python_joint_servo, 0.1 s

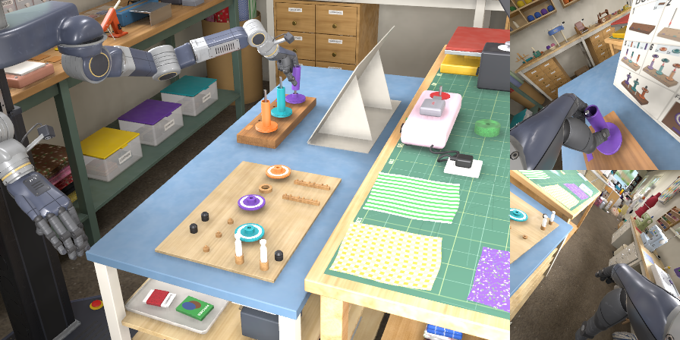R joints 43 49 -34 118 35 -115 18, 457 -257 173, 0 0 -100, 100 0 0, 96, tips 15 -12 123, 21 106 124, 4 106 125, -13 107 122, -28 104 102. L joints 84 74 -57 44 36 -61 50, 371 828 108, 24 6 -97, -1 -100 -7, 8, tips 28 -32 124, 16 -64 126, 7 -45 62, -10 -43 56, -22 -42 51. Torso joints 528. Base. Camera 1282 -827 808, -48 73 -48, 85 53 -5
right.servo_j([0.752, 0.849, -0.599, 2.061, 0.605, -2.009, 0.311])
right.gripper.move(0.096)
right.move_thumb(0.015, -0.012, 0.123)
right.move_index(0.021, 0.106, 0.124)
right.move_middle(0.004, 0.106, 0.125)
right.move_ring(-0.013, 0.107, 0.122)
right.move_little(-0.028, 0.104, 0.102)
left.servo_j([1.468, 1.295, -0.997, 0.775, 0.623, -1.068, 0.868])
left.gripper.move(0.008)
left.move_thumb(0.028, -0.032, 0.124)
left.move_index(0.016, -0.064, 0.126)
left.move_middle(0.007, -0.045, 0.062)
left.move_ring(-0.010, -0.043, 0.056)
left.move_little(-0.022, -0.042, 0.051)
torso.move(0.528)
base.move(0.000, 0.000, 0.000)

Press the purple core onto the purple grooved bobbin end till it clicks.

right.servo_j([0.751, 0.853, -0.597, 2.060, 0.607, -2.011, 0.312])
left.servo_j([1.497, 1.268, -1.019, 0.820, 0.609, -1.033, 0.902])
left.gripper.move(0.000)
left.move_thumb(0.024, -0.057, 0.114)
left.move_index(0.021, -0.036, 0.114)
left.move_middle(0.007, -0.044, 0.063)
left.move_ring(-0.011, -0.043, 0.056)
left.move_little(-0.021, -0.041, 0.051)
torso.move(0.527)
